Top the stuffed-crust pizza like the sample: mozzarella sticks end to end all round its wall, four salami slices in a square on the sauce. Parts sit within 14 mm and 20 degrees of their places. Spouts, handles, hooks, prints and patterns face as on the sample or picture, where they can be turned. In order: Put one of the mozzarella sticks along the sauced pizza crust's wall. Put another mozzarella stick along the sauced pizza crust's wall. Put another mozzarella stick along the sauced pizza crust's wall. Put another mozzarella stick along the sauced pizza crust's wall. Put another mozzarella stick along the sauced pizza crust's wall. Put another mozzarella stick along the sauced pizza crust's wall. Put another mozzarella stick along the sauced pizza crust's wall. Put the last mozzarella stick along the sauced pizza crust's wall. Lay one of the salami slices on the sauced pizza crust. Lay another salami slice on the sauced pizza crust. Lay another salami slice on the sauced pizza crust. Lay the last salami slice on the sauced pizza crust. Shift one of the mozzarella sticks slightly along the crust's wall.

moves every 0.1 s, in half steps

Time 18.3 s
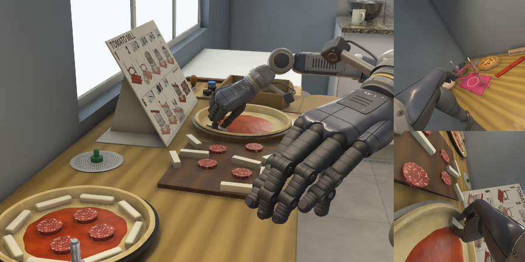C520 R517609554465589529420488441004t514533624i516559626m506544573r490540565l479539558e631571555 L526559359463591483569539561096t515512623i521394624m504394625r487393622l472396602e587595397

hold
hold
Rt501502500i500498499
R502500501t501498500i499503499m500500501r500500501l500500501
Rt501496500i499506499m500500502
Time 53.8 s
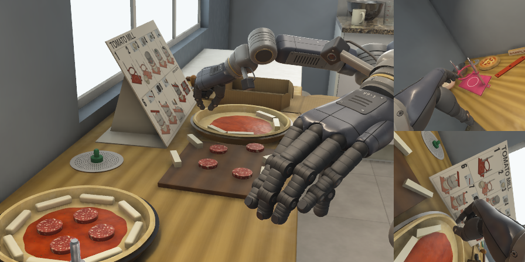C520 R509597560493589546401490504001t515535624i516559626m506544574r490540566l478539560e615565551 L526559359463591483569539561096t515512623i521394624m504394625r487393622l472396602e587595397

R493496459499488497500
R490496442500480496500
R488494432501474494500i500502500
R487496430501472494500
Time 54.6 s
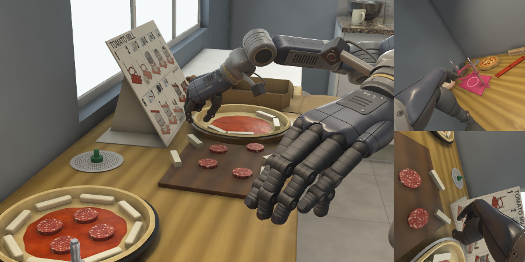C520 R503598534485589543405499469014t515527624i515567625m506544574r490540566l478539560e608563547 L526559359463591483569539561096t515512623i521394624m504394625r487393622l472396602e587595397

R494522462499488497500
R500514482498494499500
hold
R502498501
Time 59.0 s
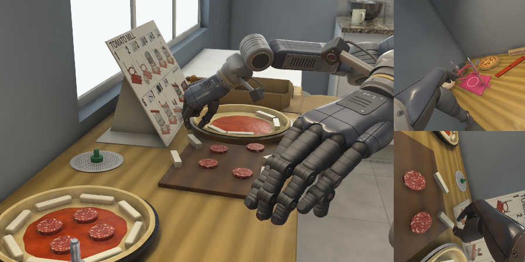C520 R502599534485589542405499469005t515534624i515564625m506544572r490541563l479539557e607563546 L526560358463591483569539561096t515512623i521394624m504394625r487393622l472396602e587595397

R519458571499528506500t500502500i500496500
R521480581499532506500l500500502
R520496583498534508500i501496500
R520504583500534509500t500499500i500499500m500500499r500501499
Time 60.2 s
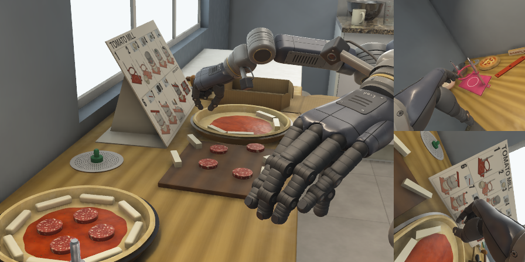C520 R508597559493590544400491503006t515532624i515562625m506544575r490540566l479539560e614565551 L526559359463591483569539561096t515512623i521394624m504394625r487393622l472396602e587595397

R490492446491486496500
R487492434488478492500
R486494431486474491500
R487498434486472491500i500501500
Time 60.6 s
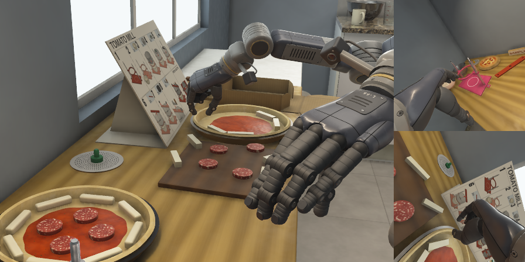C520 R505596547492593536401495490011t515528624i515565626m506544575r490540566l479539560e610563549 L526559359463591483569539561096t515512623i521394624m504394625r487393622l472396602e587595397

R489504435486472491500
R487512434486474491500e477490487
R488516441487478494500e479492488
R492520456491484496500
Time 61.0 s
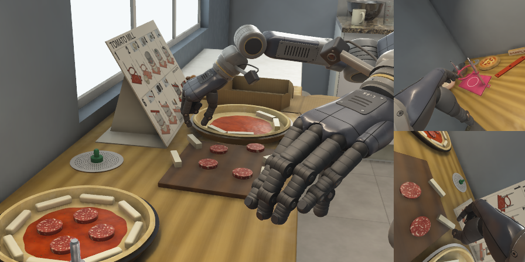C520 R502599533492596525404500471012t515528624i515565626m506544575r490540566l479539560e605561547 L526560359463591483569539561096t515512623i521394624m504394625r487393622l472396602e587595397

R497516474
R501506489498498499500
R503500499
hold
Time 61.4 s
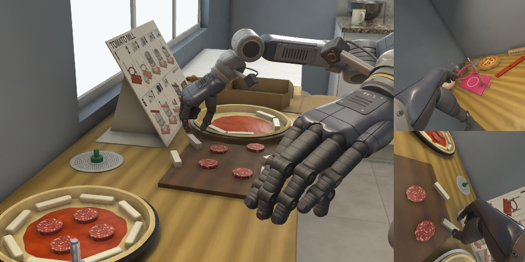C520 R502601529492597523405500467012t515528624i515565626m506544575r490540566l479539560e604562545 L526559359463591483569539561096t515512623i521394624m504394625r487393622l472396602e587595397

hold
R501514503
R499536506
R500542504
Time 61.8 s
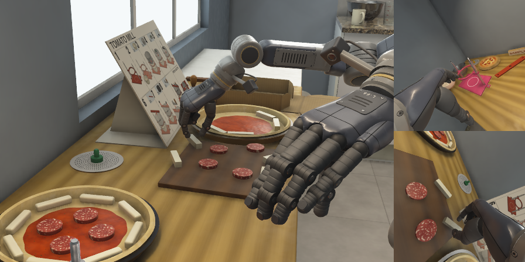C520 R501605530492597523405500468012t515528624i515565626m506544575r490540566l479539560e605563544 L526559359463591483569539561096t515512623i521394624m504394625r487393622l472396602e587595397

R503534504
R504518502
hold
hold
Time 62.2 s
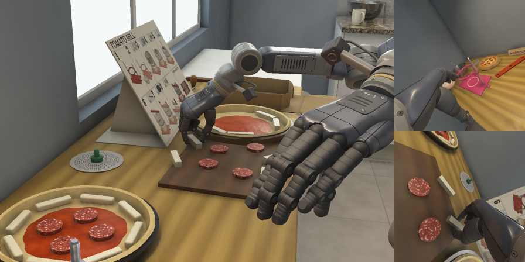C520 R501609530492597523405500467012t515528624i515566626m506544575r490540566l479539560e605565544 L526559359463591483569539561096t515512623i521394624m504394625r487393622l472396602e587595397

hold
R502500501t500505500i500499500
R502496501
hold
Rt500505500
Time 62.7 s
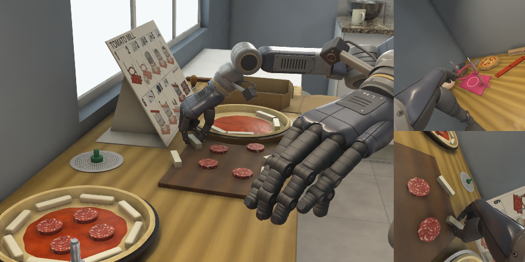C520 R501609530493597523405500467007t515533624i515565626m506544575r490540566l479539560e605565544 L526560359463591483569539561096t515512623i521394624m504394625r487393622l472396602e587595397

Rt500502499i500495499m500500499r500500499l500500499
Rm500500497r500500498l500500498
Rt500501500i500495500m500500499r499500500l501500500
Ri500495500m500500501r500500501
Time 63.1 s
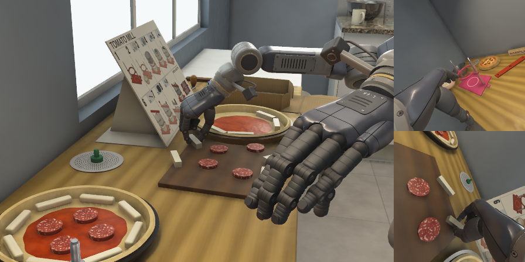C520 R501609530492597523405500468004t515534624i515562626m506544573r490540565l479539559e605565544 L526559359463591483569539561096t515512623i521394624m504394625r487393622l472396602e587595397

Rt501500500i500499500r500500501l500500501
R503498499t501504499i501496499m500500499r500500499l500500499
Ri501495499m500500497r500500497
R503494499l500500498
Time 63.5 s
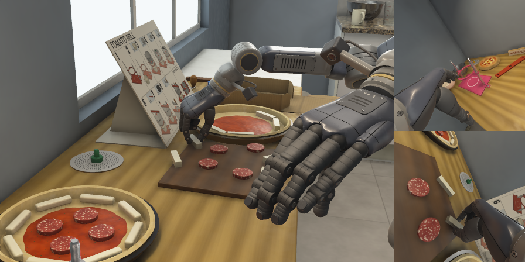C520 R501609530492597523405500468004t515534624i516561626m506544572r490540564l479539558e605565544 L526559359463591483569539561096t515512623i521394624m504394625r487393622l472396602e587595397

R503488499
R502478501m500500499r500501499
R502474501
R503480499m500500499
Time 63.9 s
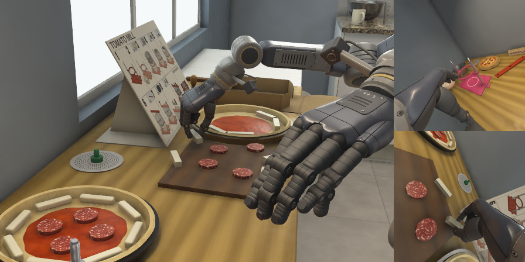C520 R501605530492597523405500468004t515534624i516560626m506544571r490541563l478539557e605564544 L526559359463591483569539561096t515512623i521394624m504394625r487393622l472396602e587595397

Rl501501499
hold
hold
R503478504
R504458511499502502500
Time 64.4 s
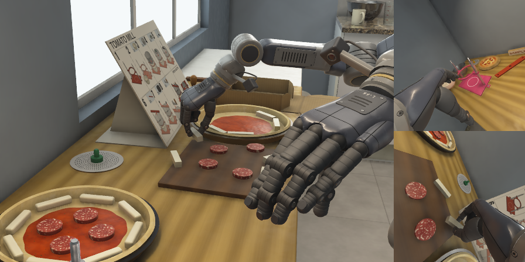C520 R501603530492597523405500468004t515534624i516560626m507544571r490541563l479540556e605563545 L526560359463591483569539561096t515512623i521394624m504394625r487393622l472396602e587595397

R509454536500510504500e508484520
R516462563500520504500e518486527
R521476581499526506500
R519492585498530508500
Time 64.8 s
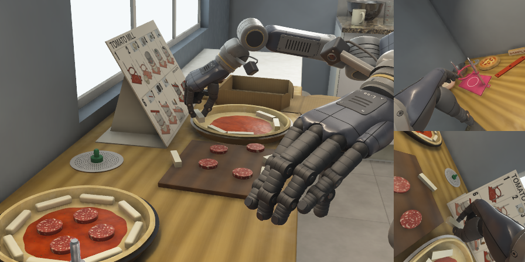C520 R504595542492597524402497480004t515534624i516560626m507544571r490541563l479540556e608561550 L526560359463591483569539561096t515512623i521394624m504394625r487393622l472396602e587595397

R518502582498532508500
R520506578500532509500
R520512578501530507500
R519518576499528506500e519506507
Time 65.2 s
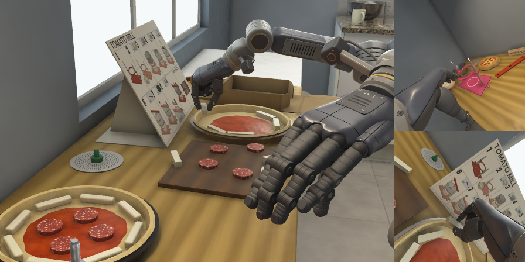C520 R508596560492597525401491504004t515534624i516560626m507544571r490541563l479540556e614564552 L526559359463591483569539561096t515512623i521394624m504394625r487393622l472396602e587595397

R514520562499520506500
R511520545500512504500
R507512523502506501500
hold
